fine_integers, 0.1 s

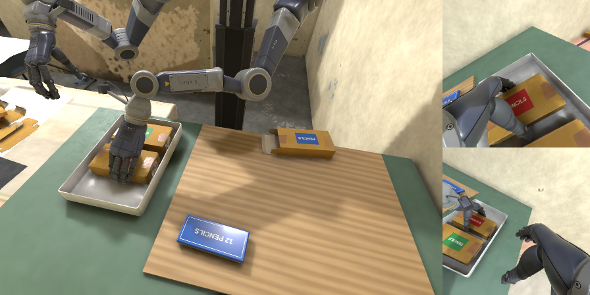R 401 -423 190, 0 26 -97, 100 0 0, 92, tips 14 -7 124, 21 100 126, 4 100 126, -13 100 122, -28 100 104. L 522 -221 38, -5 -21 -98, -100 4 4, 96, tips 15 12 123, 21 -105 124, 4 -106 125, -13 -107 121, -28 -104 102. Base. Camera 868 125 547, -67 -12 -74, -20 98 3
40142,-42279,19005,-20836,-20817,-2796,9199,1445,-692,12415,2139,10043,12568,368,9973,12551,-1255,10041,12185,-2789,10047,10443,52195,-22092,3823,20538,-21221,1751,9600,1509,1233,12297,2099,-10544,12424,399,-10648,12536,-1285,-10680,12138,-2798,-10419,10232,0,0,0

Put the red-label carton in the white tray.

40151,-42287,19001,-20836,-20815,-2793,9173,1451,-689,12417,2133,10037,12570,376,9906,12547,-1250,10062,12181,-2773,10042,10421,52499,-22625,4585,20087,-20466,403,9600,1490,1249,12290,2090,-10523,12425,406,-10668,12533,-1278,-10711,12137,-2811,-10434,10234,0,22,1
